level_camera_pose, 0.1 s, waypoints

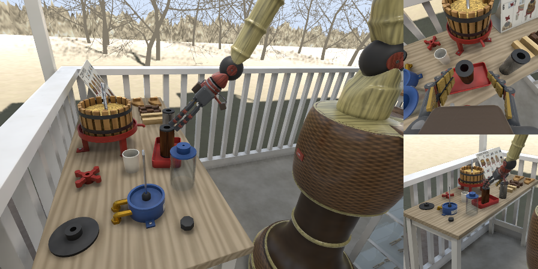R -71 336 774, -65 76 5, 8 1 100, 89. Camera 492, 3 45 89, 100 -6 0
R482584444435576505508501600089

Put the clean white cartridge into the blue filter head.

R485579461435576512519501598089
